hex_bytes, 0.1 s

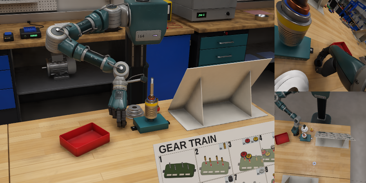R -56 708 1250, 0 100 0, -7 0 -100, 29, tips 13 25 124, 24 69 125, 6 67 124, -10 43 56, -22 41 51. Base. Camera 1583, 1 41 91, 100 -1 0

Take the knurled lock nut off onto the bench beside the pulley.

800805803800800800D8A7ED7B281380783380C80082080C800800800800800800800800800
